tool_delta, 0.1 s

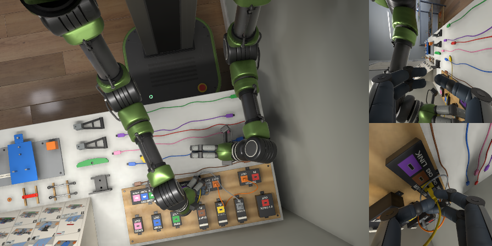R 67 1350 -128, 53 81 26, 15 -39 91, 0, tips 0 -1 126, 12 14 134, -12 -4 126. L 26 1246 0, -97 25 -1, 25 97 -4, 13, tips 0 16 130, 12 -15 131, -12 -14 130. Base. Camera 1401, 0 100 8, 100 0 0

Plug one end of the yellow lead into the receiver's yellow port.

R498500500505504497500t500515487i500475483m500493495 L501500500500500500501t500501500i500500500m500500500 B500500500
